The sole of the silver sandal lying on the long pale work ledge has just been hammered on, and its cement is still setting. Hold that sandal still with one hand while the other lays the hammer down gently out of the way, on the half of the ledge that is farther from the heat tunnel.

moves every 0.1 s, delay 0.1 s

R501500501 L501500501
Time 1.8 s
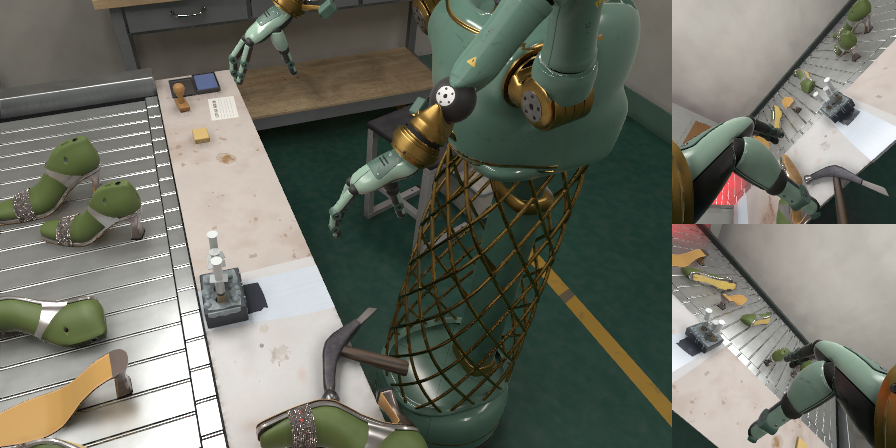C542 R474607468500600500406500467081t513490603i518589604m503590605e530543516 L517622388500600500594500533081t513510603i518411604m503411605e575539408

R501501501 L501502501e497503498
R501506501e497507499 L501506501e496507500
R501512501e498513499 L502512501e497513499
R501517501e498519499 L501517501e498518498
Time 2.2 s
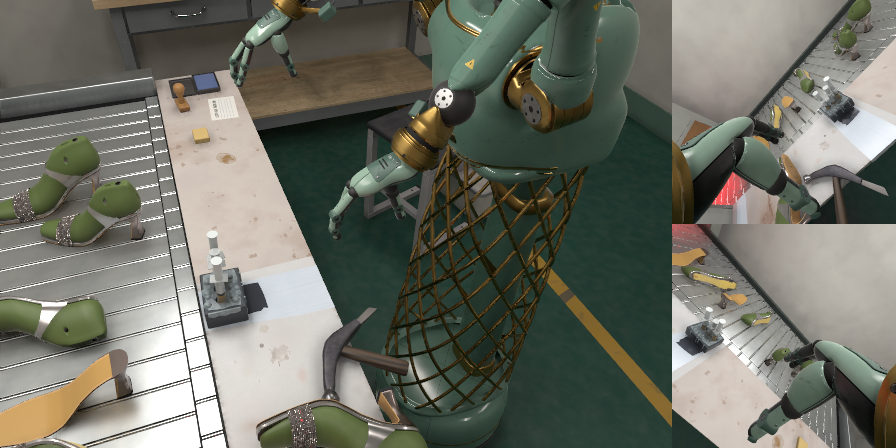C542 R474610468500600500406500467081t513490603i518589604m503590605e530545516 L517625388500600500594500533081t513510603i518411604m503411605e575542408

R501521501e498521498 L501522501e492521505
R502525500e497522497 L501527501e481522516
R502525501e497522497 L502526501e483522514
R501522501e497521498 L501522502e493522504
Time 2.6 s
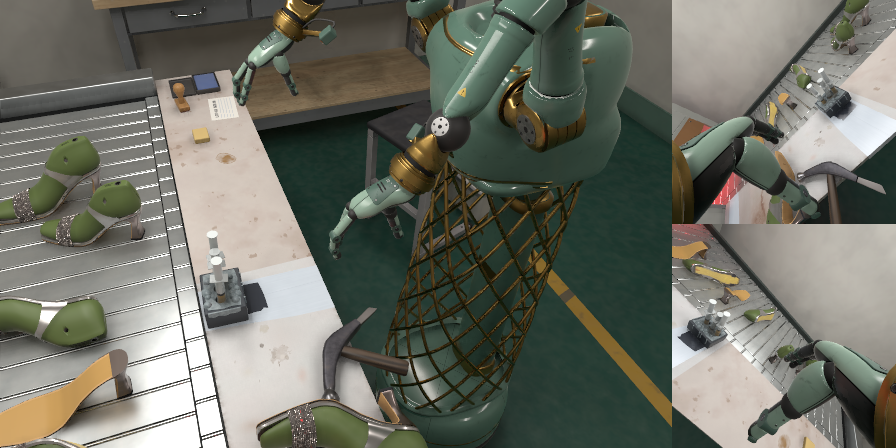C542 R474620468500600500406500467081t513490603i518589604m503590605e529554516 L517636388500600500594500533081t513510603i518411604m503411605e570551413

R501520501e497521499 L501521501e497521499
R502519500e497521499 L502519500e500521496
R502520500e497521499 L502520500e499521498
R502521500e497522499 L501521501e496522500
